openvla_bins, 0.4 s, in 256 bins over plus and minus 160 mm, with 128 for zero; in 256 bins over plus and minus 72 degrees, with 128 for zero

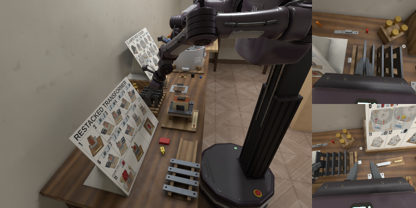R 33 -240 1109, -43 66 62, 27 -56 78, 35. L -43 -49 987, -43 66 62, 27 -56 78, 6. Base. Camera 629, -6 -82 -57

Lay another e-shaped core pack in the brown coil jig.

128 128 127 128 128 128 81 143 95 71 150 131 122 1 128 128 128
